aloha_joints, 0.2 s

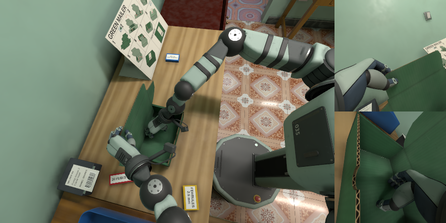R joints 95 17 71 80 40 10 -63, 589 -2 814, 1 1 -100, 81 58 1, 51, tips 13 6 104, 17 70 105, 3 69 105, -11 71 103. L joints 110 45 73 96 13 9 -41, 643 76 1067, 34 -64 -69, -85 10 -51, 0, tips 13 -33 104, 18 -47 105, 3 -43 105, -11 -40 103. Torso joints 658. Base. Camera 460 173 1510, 14 -38 -92, -98 -20 -7
[1.926, 0.789, 1.272, 1.677, 0.230, 0.159, -0.723, 0.00, 0.013, -0.033, 0.104, 0.018, -0.047, 0.105, 0.003, -0.043, 0.105, -0.011, -0.040, 0.103, 1.663, 0.304, 1.239, 1.399, 0.701, 0.169, -1.100, 0.63, 0.013, 0.006, 0.104, 0.017, 0.070, 0.105, 0.003, 0.069, 0.105, -0.011, 0.071, 0.103, 0.658, 0.000, 0.000, 0.000]

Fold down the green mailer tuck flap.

[1.864, 0.877, 1.245, 1.828, 0.012, 0.296, -0.899, 0.00, 0.015, -0.050, 0.098, 0.017, -0.038, 0.102, 0.004, -0.038, 0.103, -0.011, -0.039, 0.102, 1.645, 0.306, 1.229, 1.397, 0.683, 0.178, -1.111, 0.59, 0.013, 0.010, 0.105, 0.017, 0.070, 0.105, 0.003, 0.070, 0.105, -0.011, 0.072, 0.103, 0.658, 0.000, 0.000, 0.000]
